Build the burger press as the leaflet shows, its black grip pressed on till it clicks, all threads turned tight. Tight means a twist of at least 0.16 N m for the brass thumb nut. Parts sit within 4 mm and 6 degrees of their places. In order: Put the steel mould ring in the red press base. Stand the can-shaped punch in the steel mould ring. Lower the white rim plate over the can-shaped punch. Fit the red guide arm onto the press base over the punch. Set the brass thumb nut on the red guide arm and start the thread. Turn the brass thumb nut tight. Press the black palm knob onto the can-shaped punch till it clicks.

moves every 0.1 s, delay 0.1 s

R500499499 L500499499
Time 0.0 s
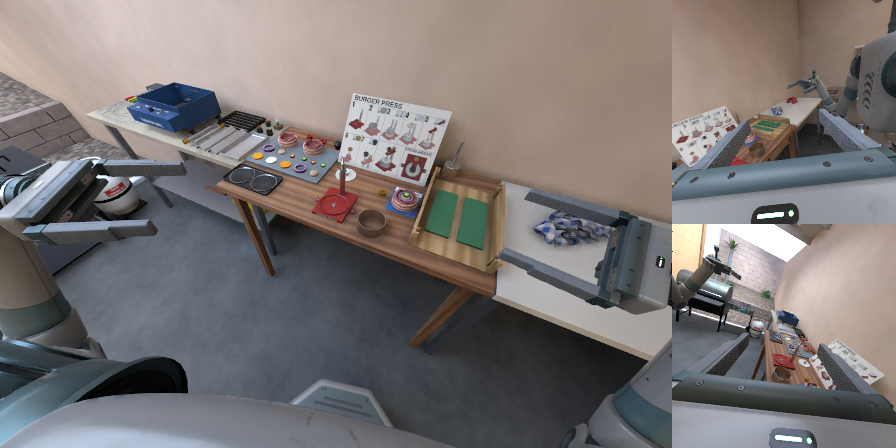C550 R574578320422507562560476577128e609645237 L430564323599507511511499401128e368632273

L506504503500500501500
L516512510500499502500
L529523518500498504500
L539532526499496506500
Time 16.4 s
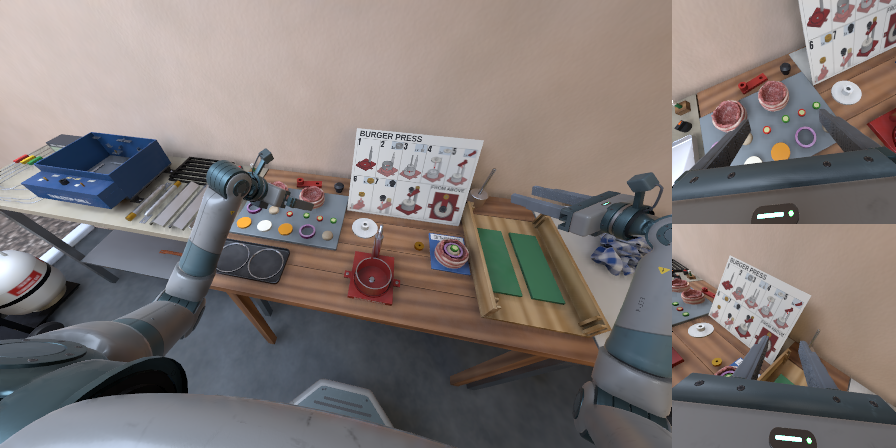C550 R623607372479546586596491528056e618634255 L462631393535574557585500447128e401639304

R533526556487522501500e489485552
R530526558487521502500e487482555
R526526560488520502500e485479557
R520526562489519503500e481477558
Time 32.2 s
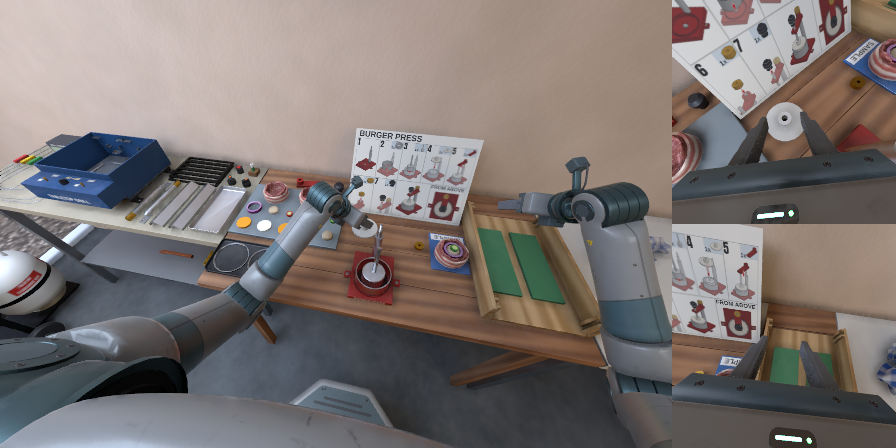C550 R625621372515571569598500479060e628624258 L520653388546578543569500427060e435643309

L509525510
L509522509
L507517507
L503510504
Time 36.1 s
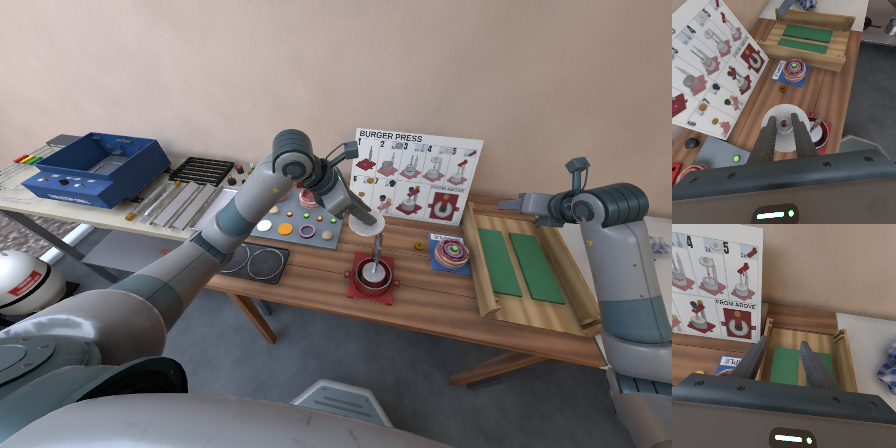C550 R625622372515571569598500479060e628624258 L518612354561578516526500403027e418619333

L515500462e507495505
L517500457
L515504461
L512509469
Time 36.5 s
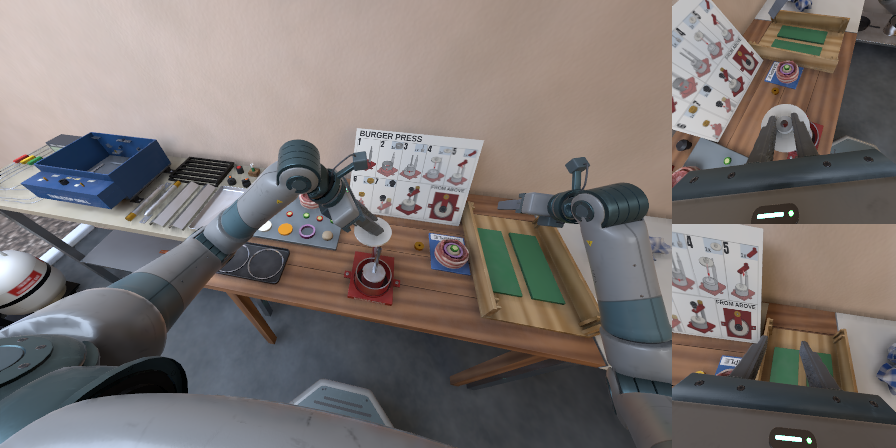C550 R625622372515571569598500479060e628624258 L523613343561578517526500404027e421619334

L506512481
L502512490
L500513496
L499516498
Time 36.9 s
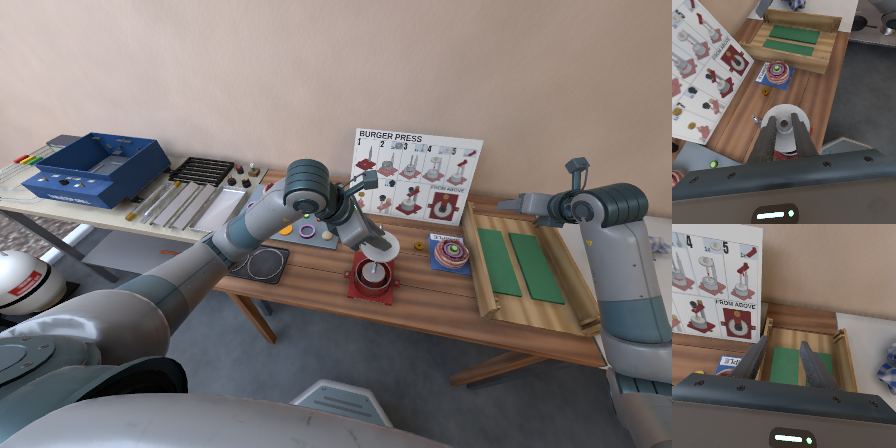C550 R625622372515571569598500479060e628624258 L525616337561578516526500403027e422622331

L499525499
L499535499
L498544499
L498548499
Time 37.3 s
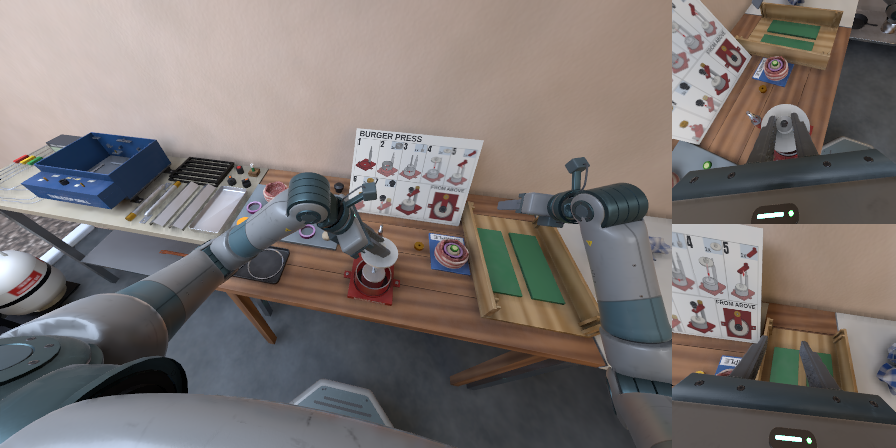C550 R625622372515571569598500479060e628624258 L525625337561578516526500403027e418627326

L498550499
L499549499
L499541499
L499530500
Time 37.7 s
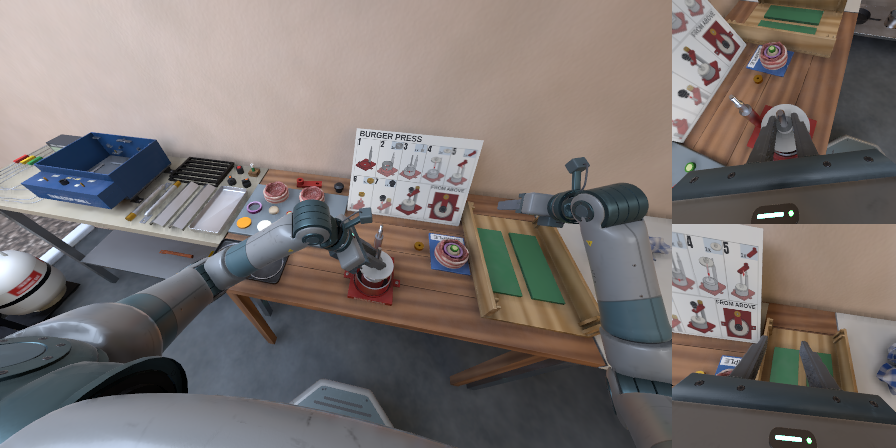C550 R625622372515571569598500479060e628624258 L525641337561578516526500403027e412634316

L499517499
hold
hold
L498501499
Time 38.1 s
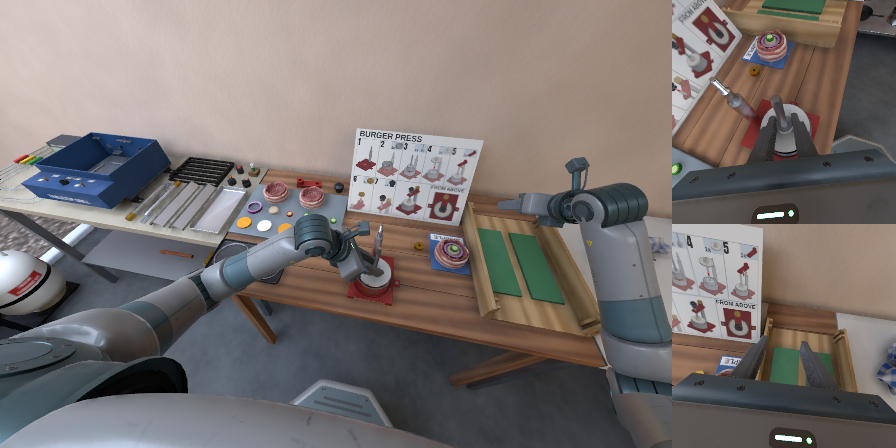C550 R625622372515571569598500479060e628624258 L525647337561577516526500403027e411636314

hold
hold
L499499499500500500500
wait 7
L499499499500500500533
hold
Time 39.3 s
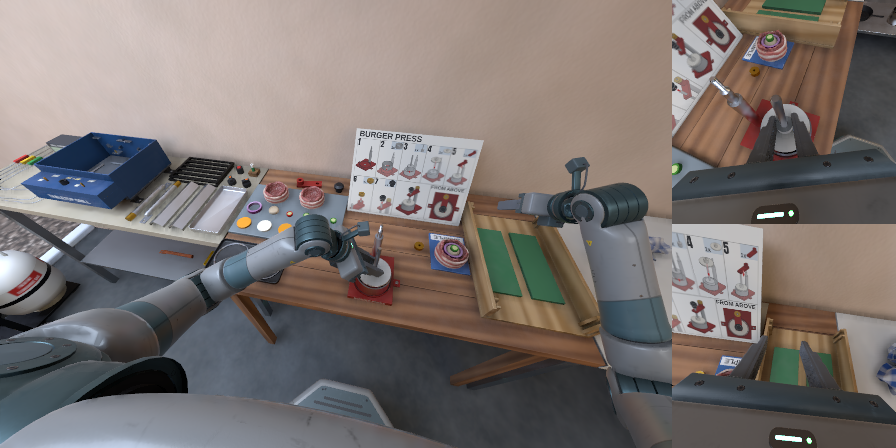C550 R625622372515571569598500479060e628624258 L525647337561577516526500403036e411636314

hold
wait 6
L498500500
hold
hold
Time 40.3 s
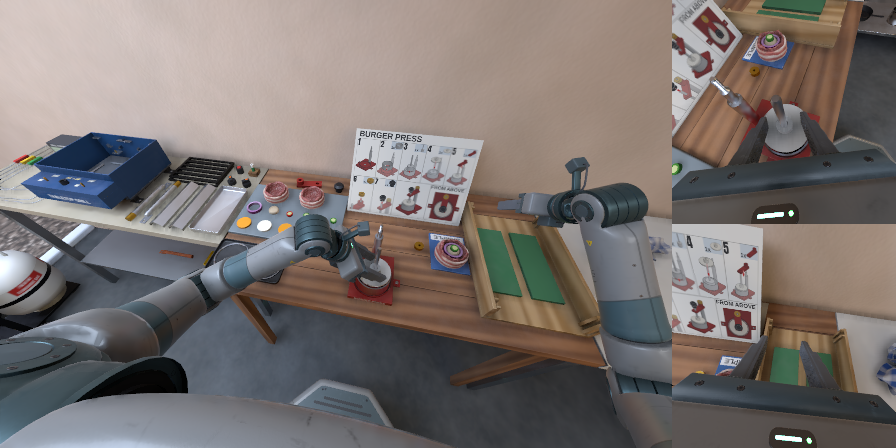C550 R625622372515571569598500479060e628624258 L525647337561578516526500403060e411635314

hold
L498498498
L492490497
L483481496
L468471500500497500500
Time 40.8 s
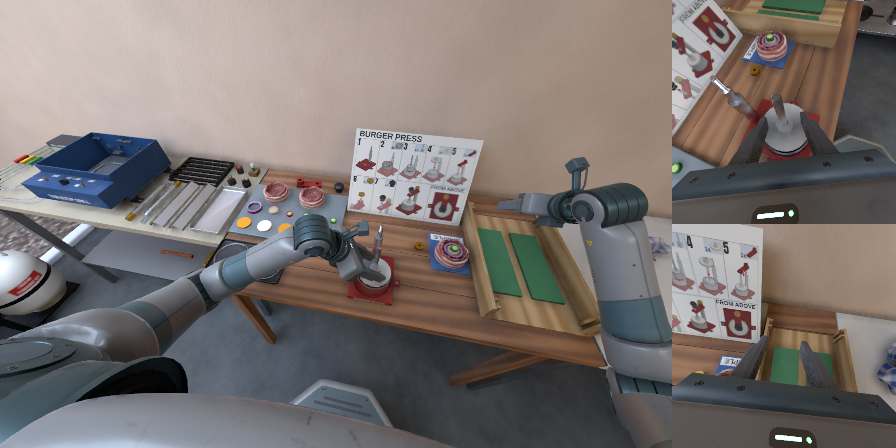C550 R625622372515571569598500479060e628624258 L524646337561577516526500403060e409635314

L456466506500493500500
L448470519500490500500
L447479532500488499500
L450490546501487499500
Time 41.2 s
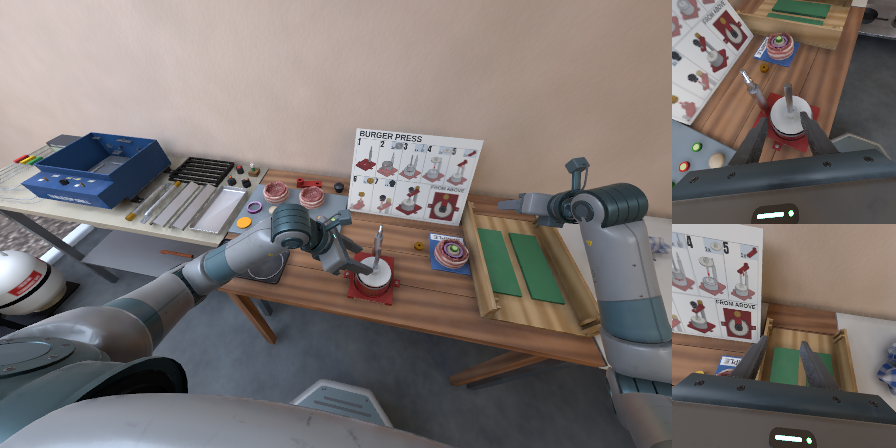C550 R625622372515571569598500479060e628624258 L513637339560577520532500405060e402630316

L454497555501485499500
L457501561501484499500
L459503564501483499500
L460504566501482499500
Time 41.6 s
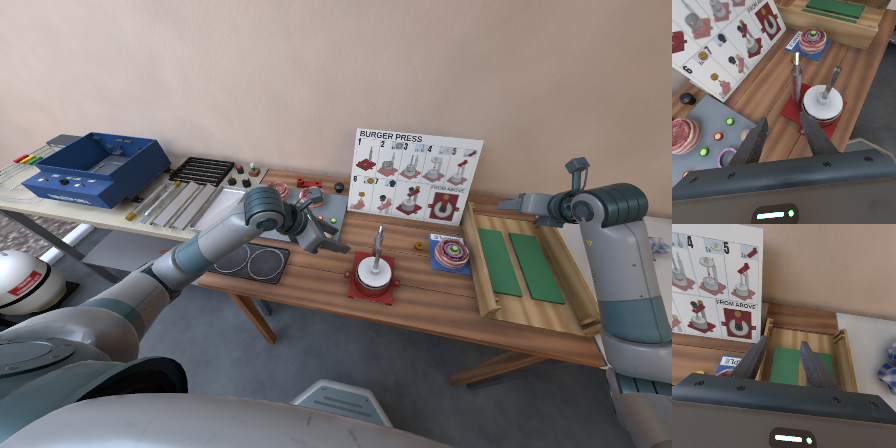C550 R625622372515571569598500479060e628624258 L497635358557577530548499412060e387624313

L461505566502481499500
L461505566502481499500
L461505566502481499500
L461505566502481499500
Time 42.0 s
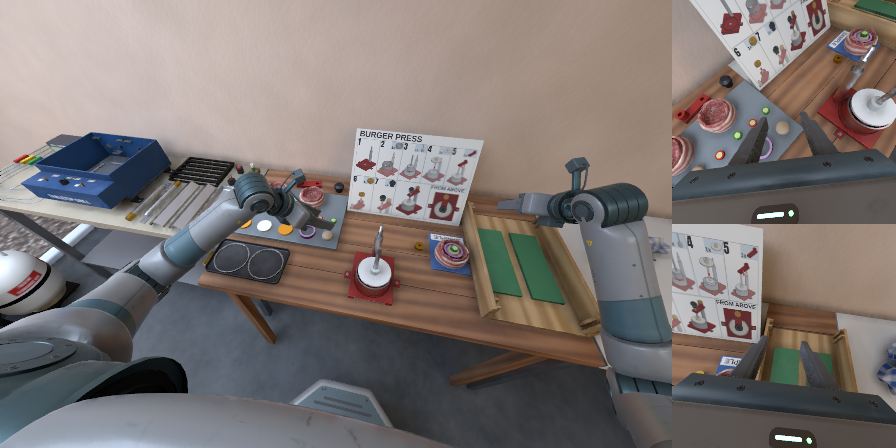C550 R625622372515571569598500479060e628624258 L486637377551576540562500422060e384623313

L461505566501481500500
L462505566502481500500
L463506566502481500500
L465507567502481500500
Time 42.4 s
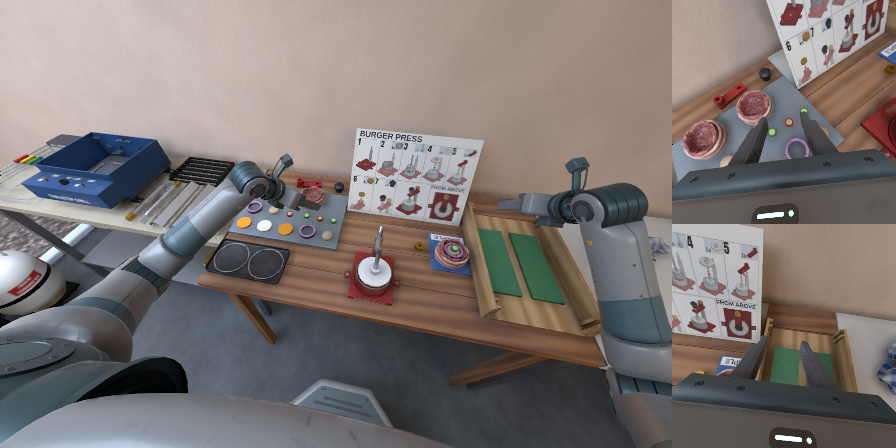C550 R625622372515571569598500479060e628624258 L474639399542575551577500436060e385621315

L467508567502482499500
L470509568502483499500
L474512568502484500500
L478514569502485500500
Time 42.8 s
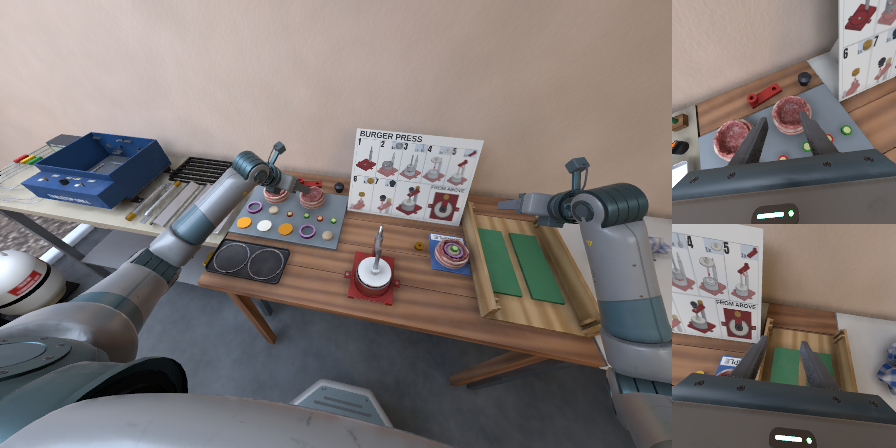C550 R625622372515571569598500479060e628624258 L462642423531574560589499455060e392620321

L483517567502487500500
L489519557501490500500
L494520543501493501500
L498514525
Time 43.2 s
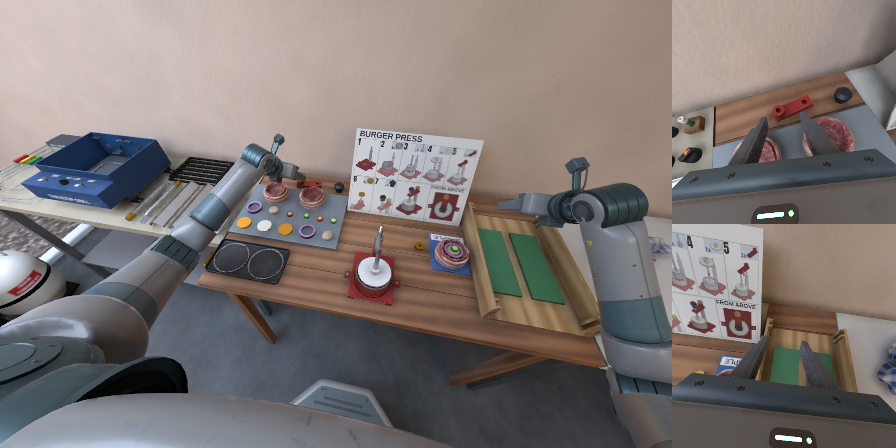C550 R625622372515571569598500479060e628624257 L457648444523573564595499467060e402617329

hold
L501501503
hold
hold
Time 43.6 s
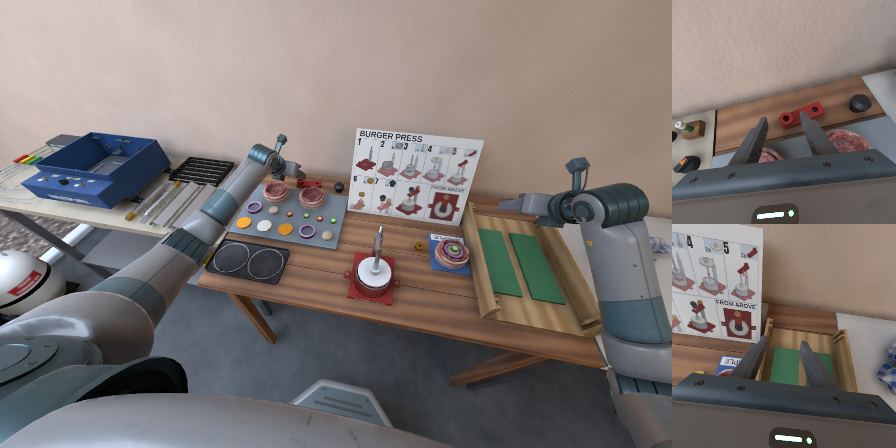C550 R625622372515571569598500479060e628624257 L456651449520573565595500470060e404617330

hold
hold
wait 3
L501507503
L503515507501500499500
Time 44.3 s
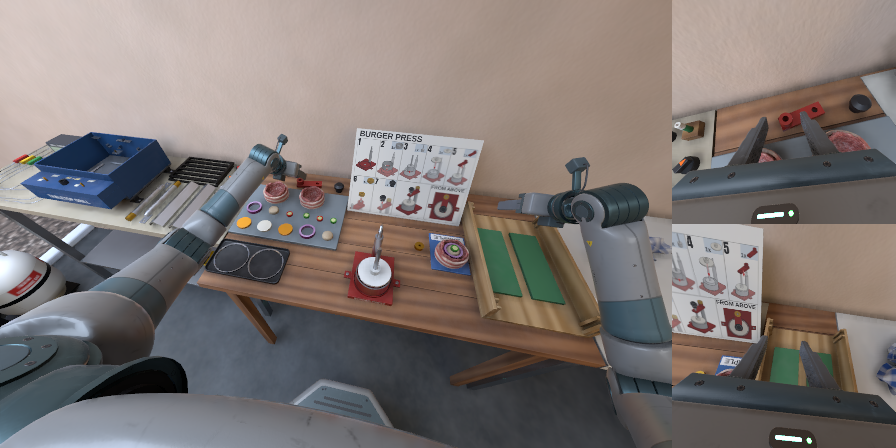C550 R625622372515571569598500479060e628624257 L457651449520573565595501470060e405617330

L505523512
L505525514501499499500
L504522513
L504517509
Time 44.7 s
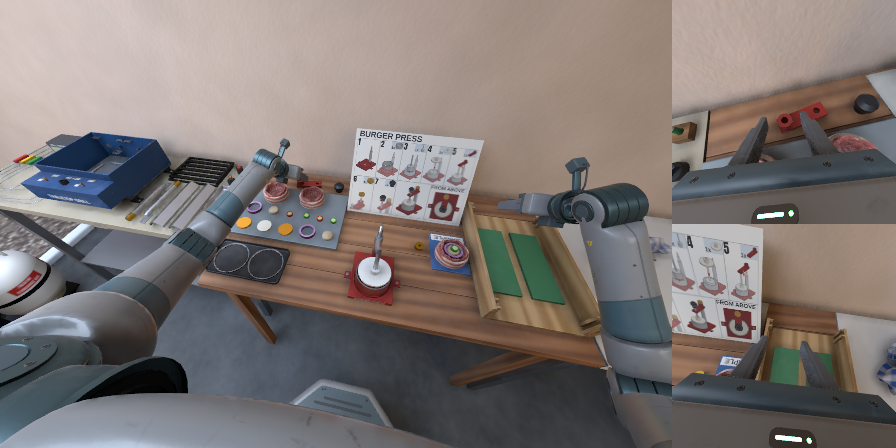C550 R625622372515571569598500479060e628624257 L458658453521573566595500470060e409618331

L502510505
hold
hold
hold
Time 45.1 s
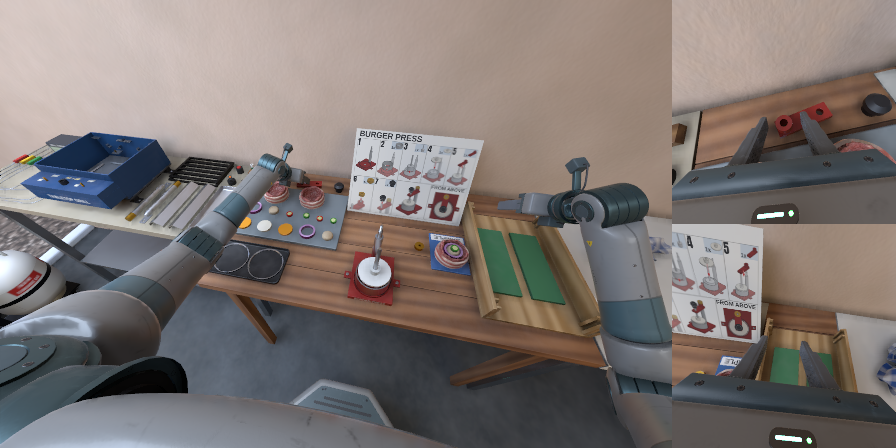C550 R625622372515571569598500479060e628624257 L459662455521572566595500470060e411618332

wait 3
L500498499
hold
hold
L500498499500500500460
L500499499500500500460
L500499499500500500460
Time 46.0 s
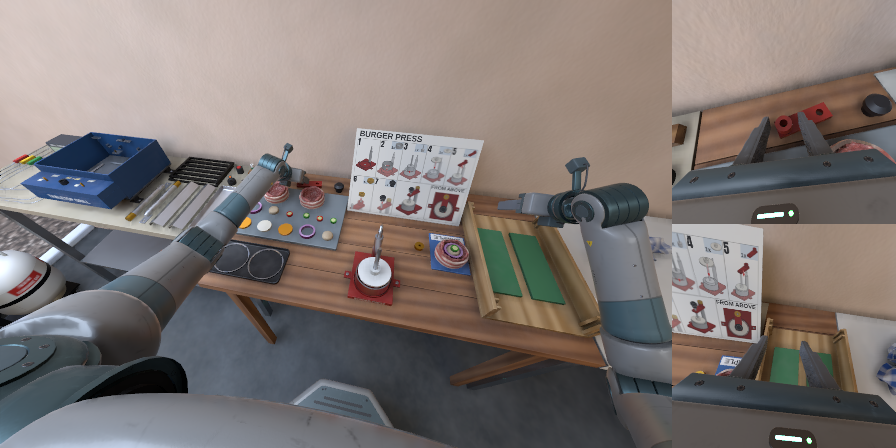C550 R625622372515571569598500479060e628624257 L459662455521572566595500470028e412618332

L499499499500500500472
hold
hold
L499492499500501500500
L500481499500502500500
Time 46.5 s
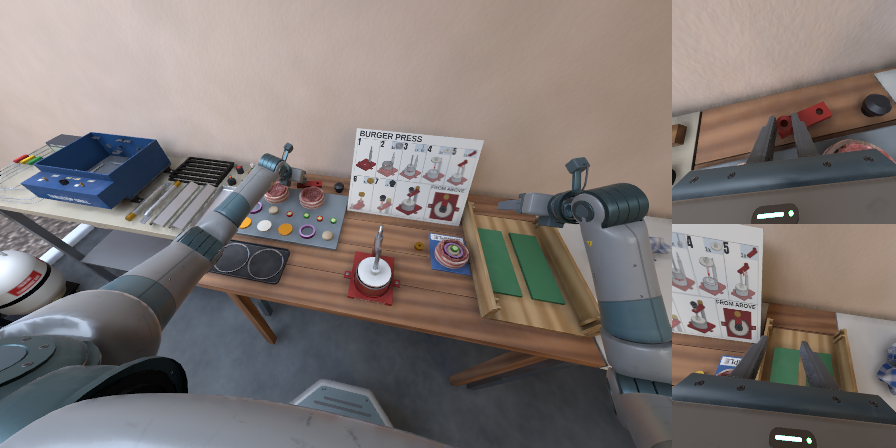C550 R625622372515571569598500479060e628624257 L459662455521572566595500470028e411618332

L503466496500506500500
L508455489500511500500
L515451480500517499500
L522452470500521499500
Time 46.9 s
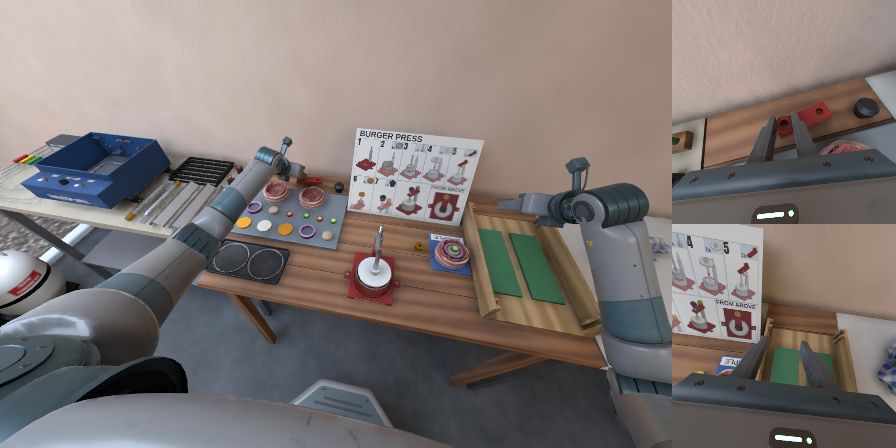C550 R625622372515571569598500479060e628624257 L460654454524573565594500465028e409615333

L528458462500524499500e481492499
L531464457500526499500e484494498
L531470456500526500500
L531475456500526500500
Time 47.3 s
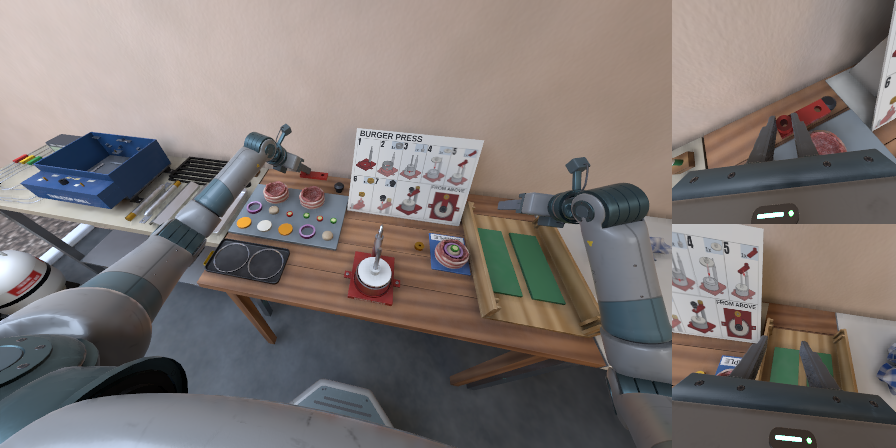C550 R625621372515571569598500479060e628624257 L469639442541572556581500441027e400611332

L531478456500526500500
L531480456499527499500
L530482456499527499500
L529483456500526499500
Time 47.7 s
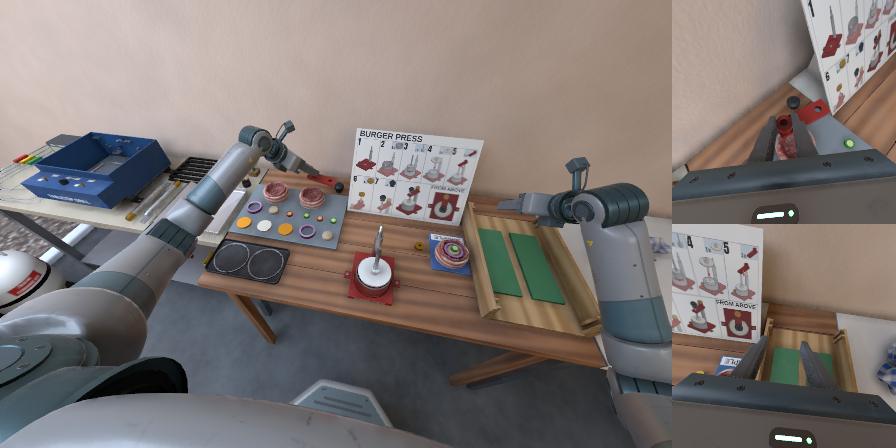C550 R625622372515571569598500479060e628624257 L479632428555573542561500421027e397609332

L528484456500526499500
L528483456500526499500
L528483457500526500500
L528483456500526500500
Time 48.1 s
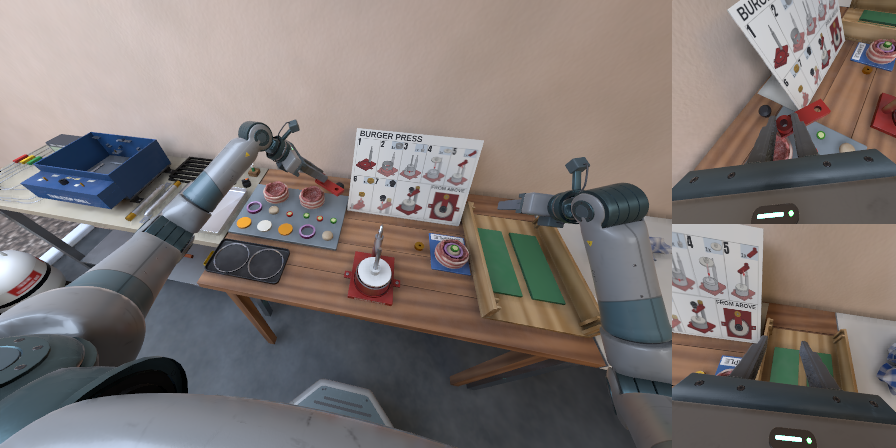C550 R625622372515571569598500479060e628624257 L488628415564572525536500407027e397608334

L528483456499526500500
L527483455499526499500
L527482455499526499500e519495511
L527482453500526499500
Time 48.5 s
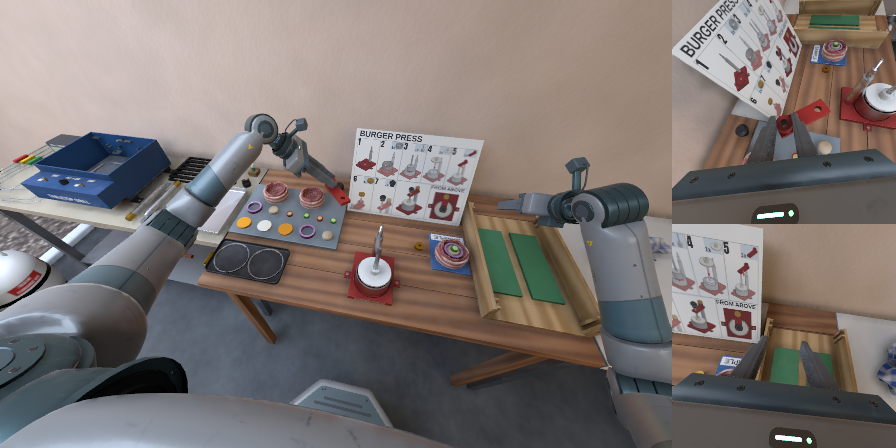C550 R625622372515571569598500479060e628624257 L496623403568573508512500401027e399606336

L528481452500526500500
L529480450500526500500
L531480447500526500500
L533478444500526500500
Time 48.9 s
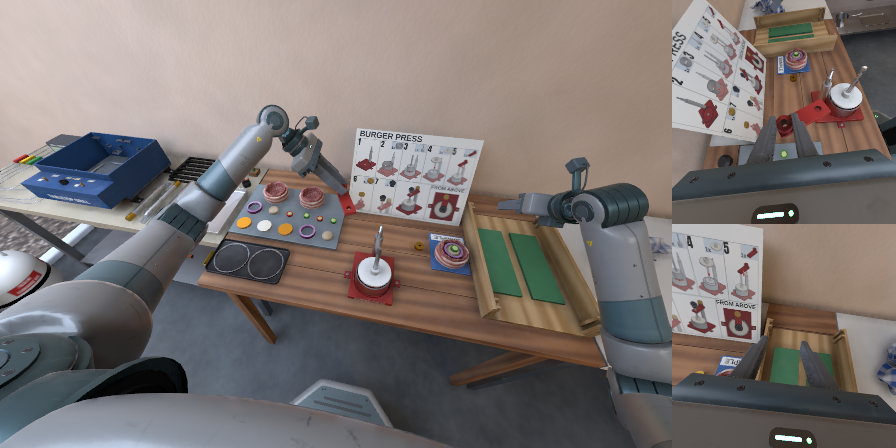C550 R625622372515571569598500479060e628624257 L504618388568572488483500401027e406604339

L531479446500523499500
L528481452499517500500
L520485465499511499500
L511491479
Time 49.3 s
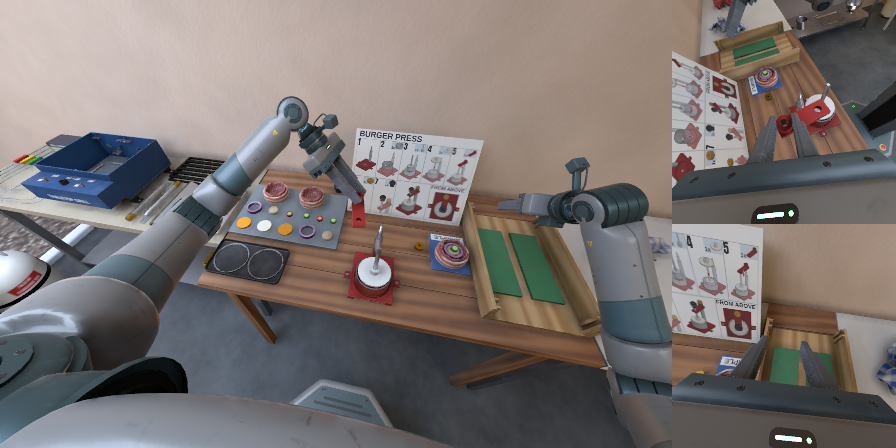C550 R625622372515571569598500479060e628624257 L515611369562573470457500410027e415602343

hold
hold
hold
L499499499500500500500
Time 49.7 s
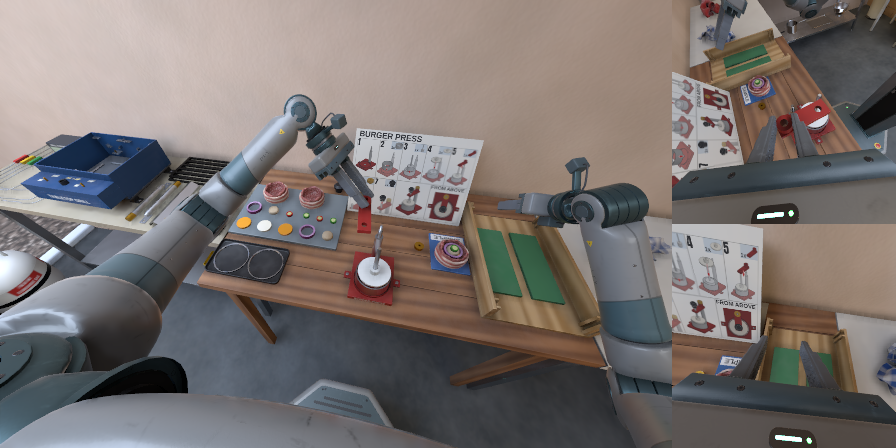C550 R625622372515571569598500479060e628624257 L518610366561572468454500411027e416602343

hold
hold
L507499490500502500500
L516499481500503500500
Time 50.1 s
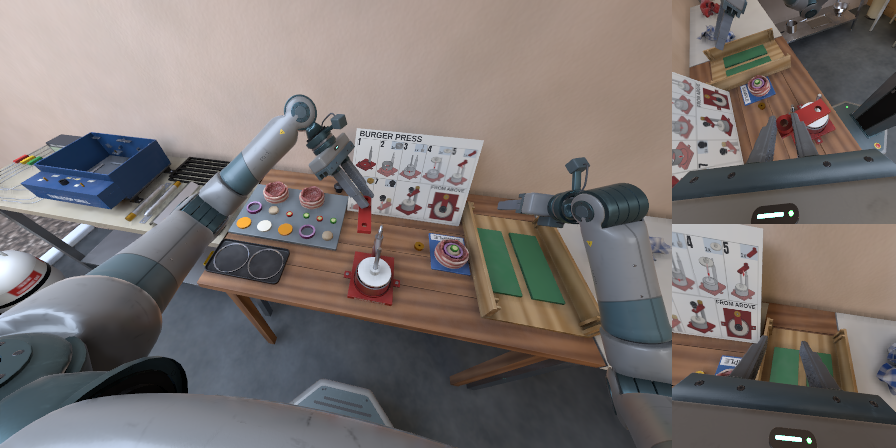C550 R625622372515571569598500479060e628624257 L518610365561572468453500412027e416602343

L524500472500505500500
L527501469500506500500e524508500
L523506472500506500500
L517510479499505500500
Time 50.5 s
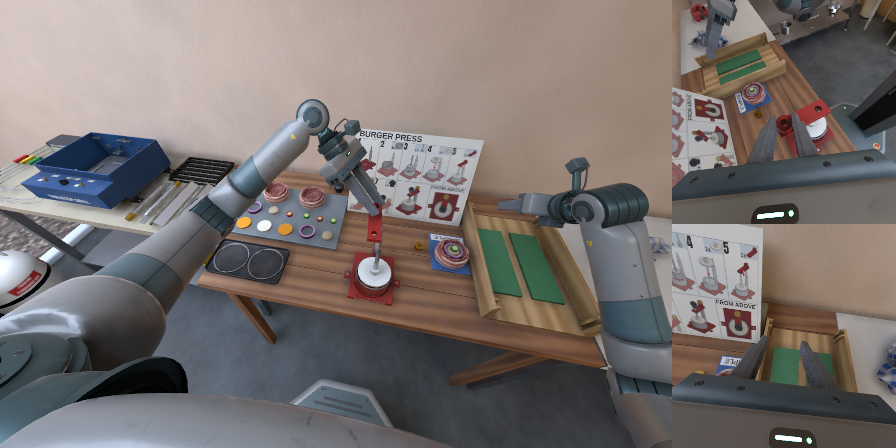C550 R625622372515571569598500479060e628624257 L526610357559572464448500415027e422604343

L509513487
L503512494
L500512497
L499512499
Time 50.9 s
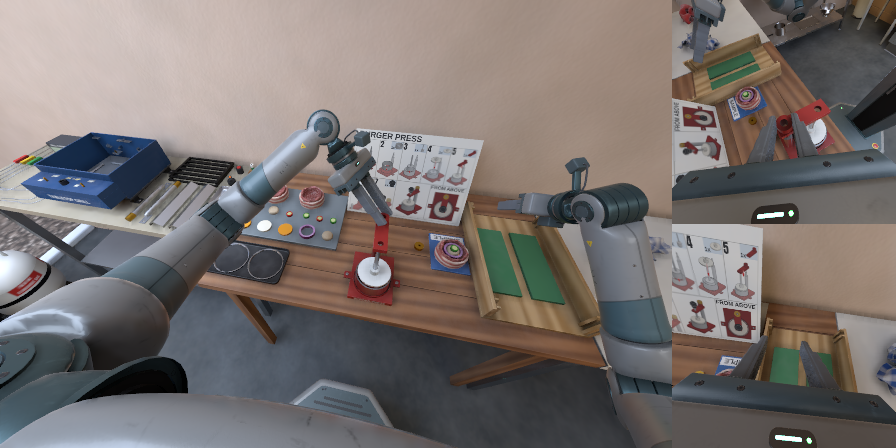C550 R625622372515571569598500479060e628624257 L528615354558572462446499416027e424607342

L499515499
L499518499
L498521499
L498522499
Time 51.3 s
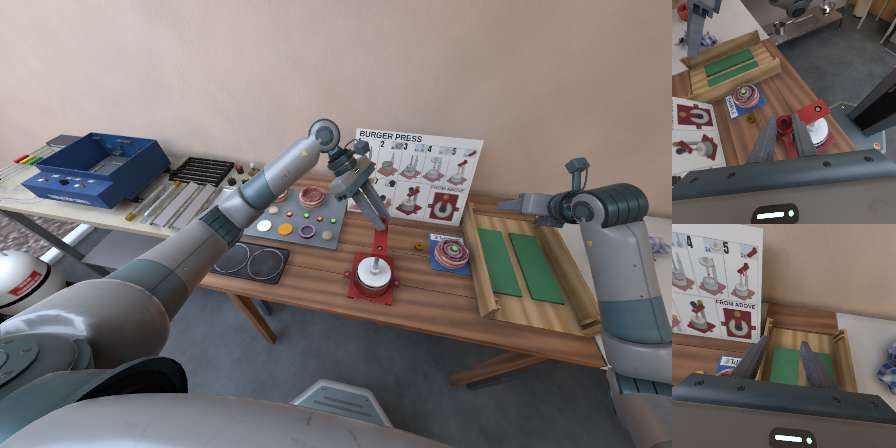C550 R625622372515571569598500479060e628624257 L528621354558572462446499416027e424610340

L498522499
L499519499
L499513499
hold
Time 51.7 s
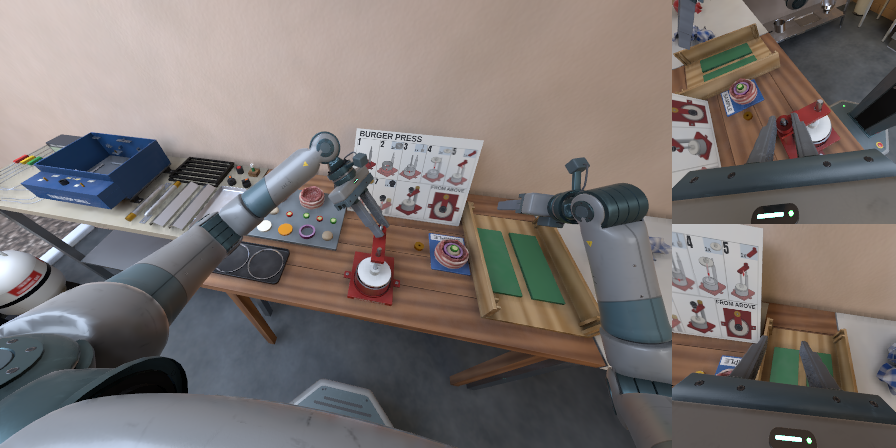C550 R625622372515571569598500479060e628624257 L528627354558572462446499416027e423612339

hold
hold
hold
L499499499500500500500
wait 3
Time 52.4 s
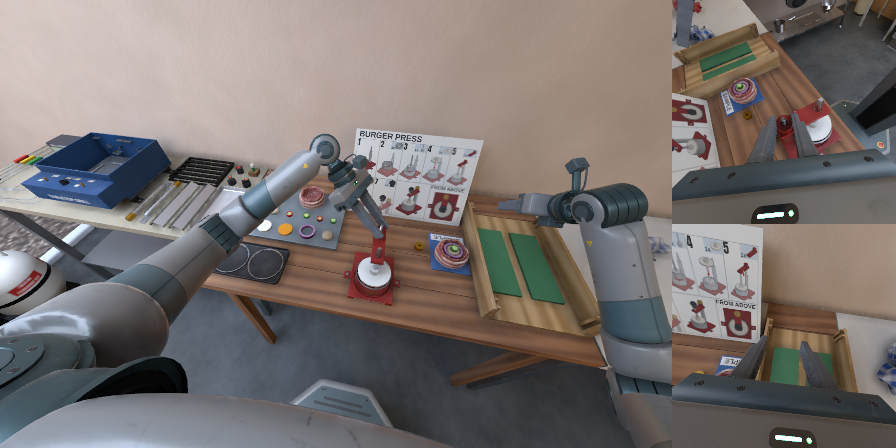C550 R625622372515571569598500479060e628624258 L528627354558572462446499416027e423613338

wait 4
L499499499500500500533
L499500499
L499501499
hold
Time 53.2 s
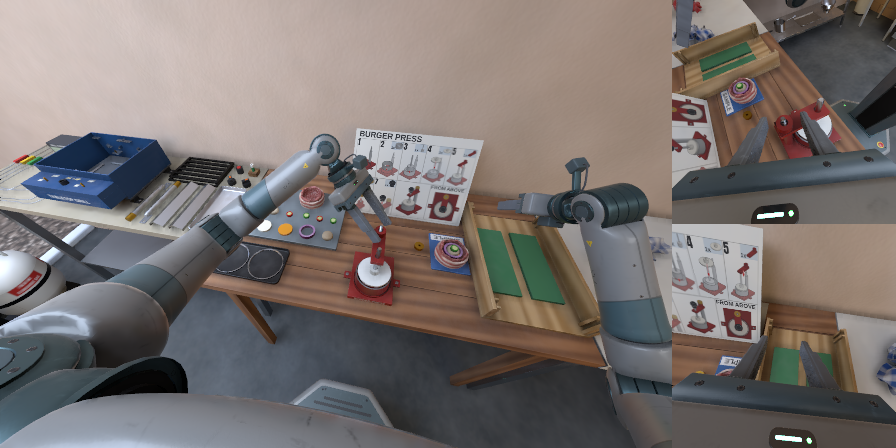C550 R625622372515571569598500479060e628624258 L528628354558572462446499416060e423613338

hold
hold
hold
L499498499
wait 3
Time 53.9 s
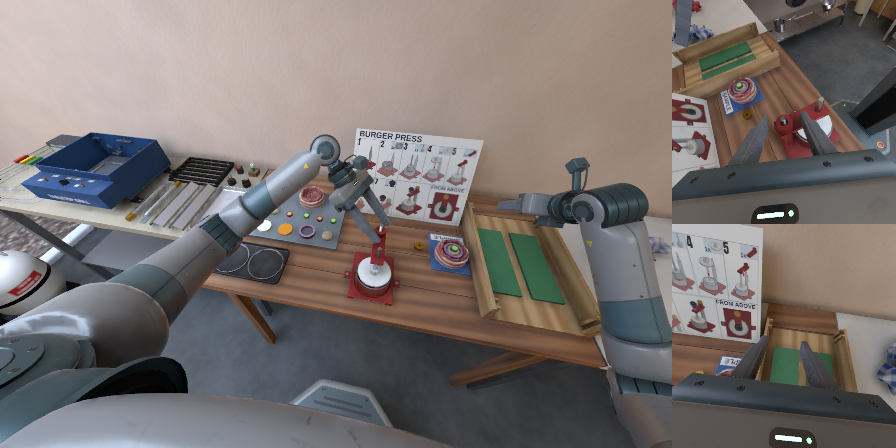C550 R625622372515571569598500479060e628624257 L528628354558572462446499416060e423613338

hold
hold
hold
L498500499
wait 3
L494488502
L491477505501499501500
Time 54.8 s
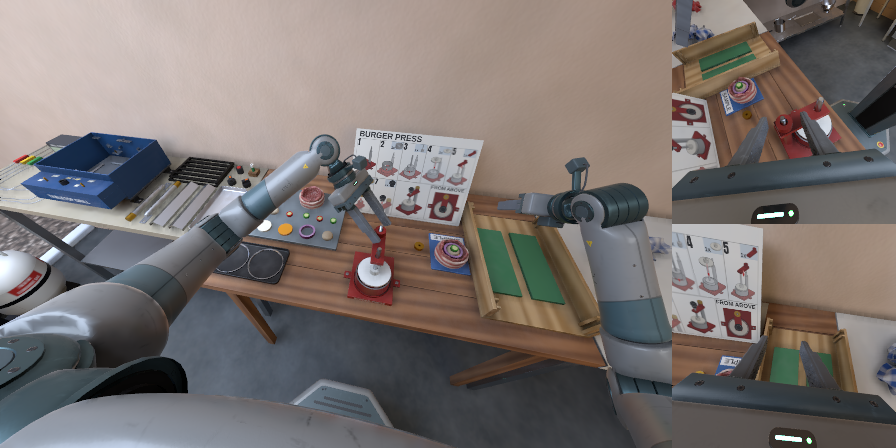C550 R625622372515571569598500479060e628624257 L528628354558572462446499416060e422613338

L497467505503496503500
L509467502504493507500
L526478499506490511500
L539492499507487514500
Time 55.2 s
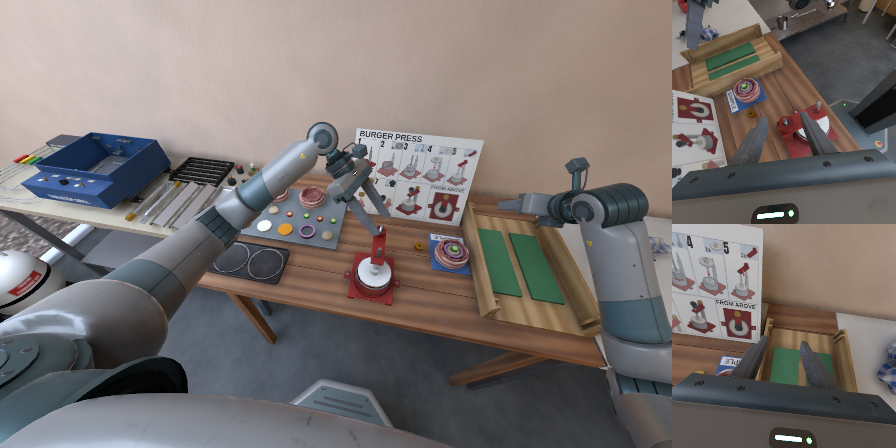C550 R625622372515571569598500479060e628624257 L529619355557576467450500413060e425606343

L544509501508485516500
L543521506508484517500
L537529510507483518500
L533533513507483519500e553490502
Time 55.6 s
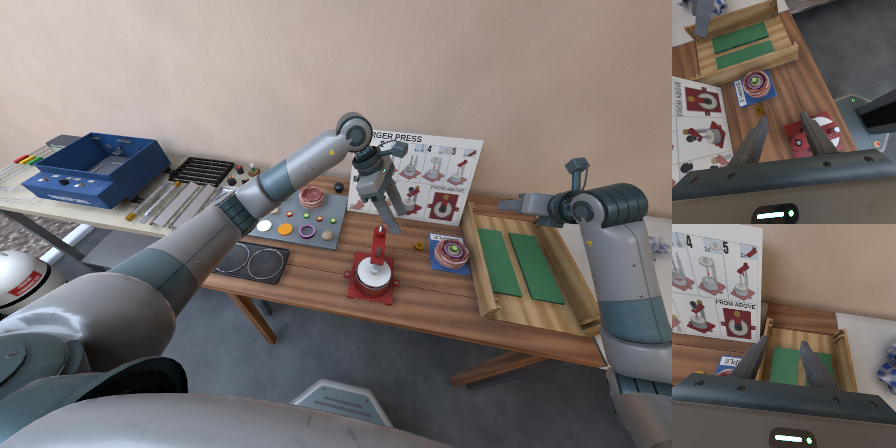C550 R625622372515571569598500479060e628624258 L542622356546587482465499406060e440600347

L529535515506483519500
L528536515505483519500
L527537515504483519500
L528538515503483519500
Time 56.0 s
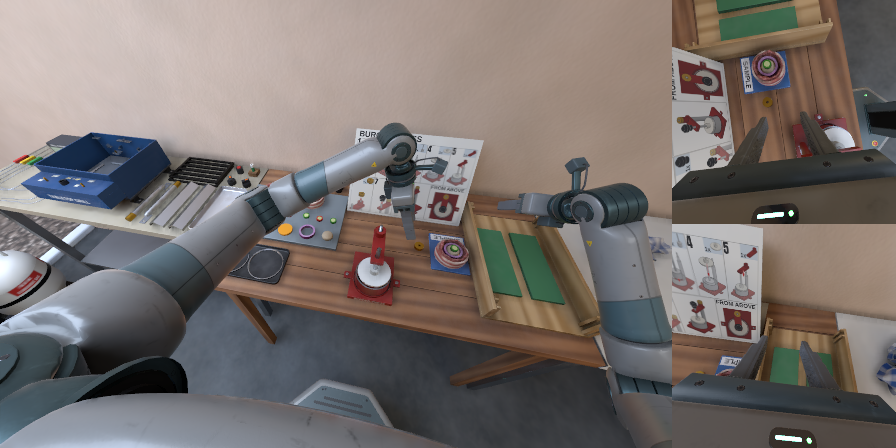C550 R624622372515571569598500479060e628624258 L552634361528596494483499401060e457597346

L530541515503483519500
L531542516502484519500
L527542513501487515500
L520538510501490511500
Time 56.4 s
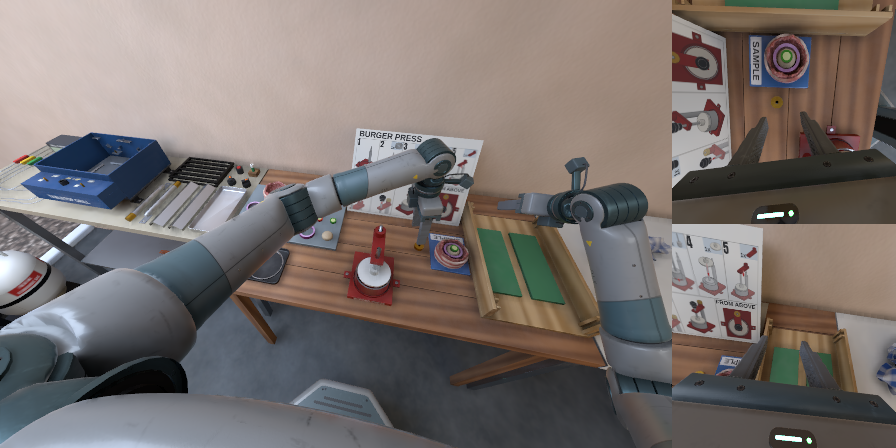C550 R624622372515571569598500479060e628624258 L562647366507600499501499400060e479592341

L510527505
L503515502
hold
L499501499500500500500
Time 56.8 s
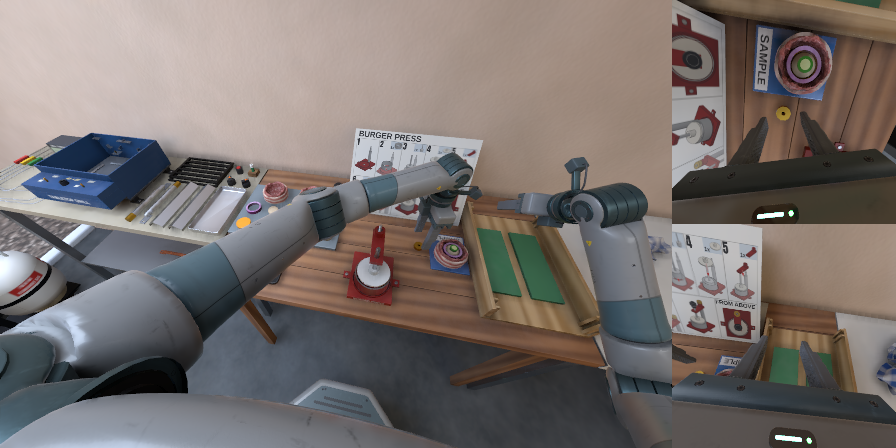C550 R624622372515571569598500479060e627624258 L566656368500600500508500400060e486591337

hold
hold
hold
hold
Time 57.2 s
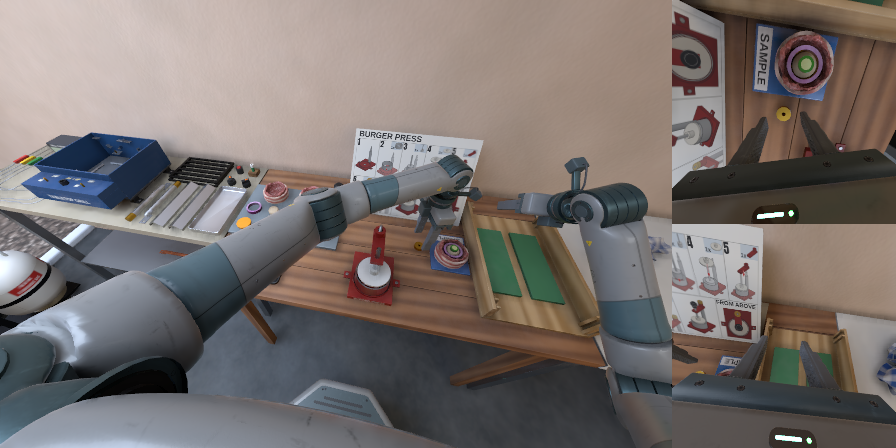C550 R624622372515571569598500479060e627624258 L566656368500600500508500400060e487591337

hold
L498511500500500500497
L499523500
L499530499
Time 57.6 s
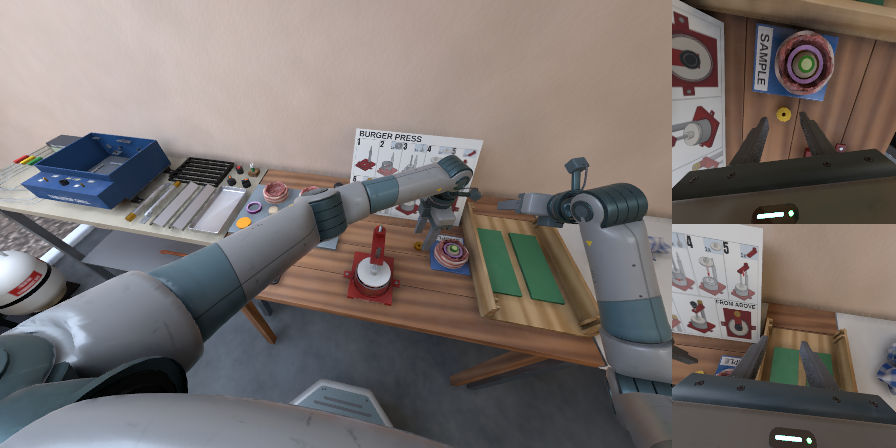C550 R624622372515571569598500479060e628624258 L566657368500600500508500400057e487591337

L499527499
L499518499
hold
hold
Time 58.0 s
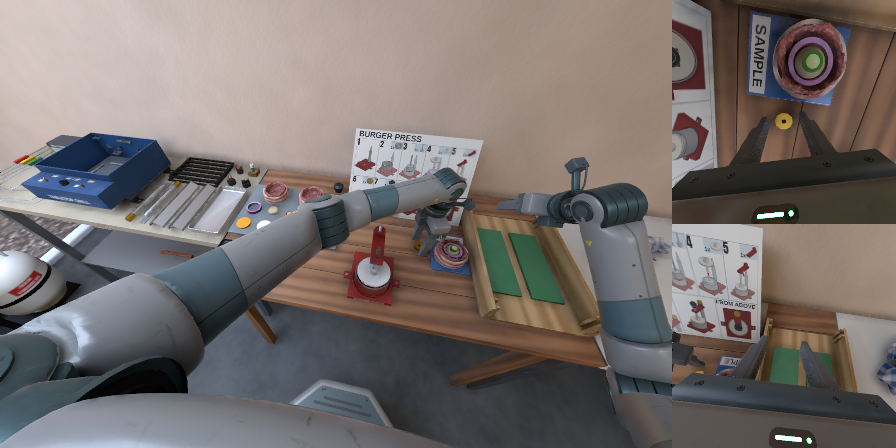C550 R624622372515571569598500479060e627624258 L566666368500600500508500400057e488595335

hold
hold
L499499499501500499460
L499499499501500499460
L498499499500500500461
